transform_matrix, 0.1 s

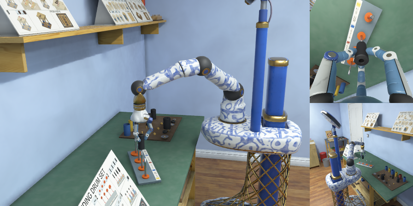R 487 395 186, 0 1 -100, 94 33 0, 25, tips 0 -20 146, 18 10 146, -17 10 145. Base. Camera 43 1728 772, 26 -93 -28, -97 -26 -3
matrix: -0.331 0.944 -0.004 0.487 0.944 0.331 0.005 0.395 0.006 -0.002 -1.000 0.186; gripper: 0.025; thumb: 0.000 -0.020 0.146; index: 0.018 0.010 0.146; middle: -0.017 0.010 0.145
base: 0.000 0.000 0.000

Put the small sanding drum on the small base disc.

matrix: -0.332 0.943 -0.010 0.487 0.943 0.332 0.011 0.395 0.013 -0.005 -1.000 0.179; gripper: 0.010; thumb: 0.000 0.000 0.135; index: -0.008 -0.005 0.129; middle: 0.008 -0.004 0.129
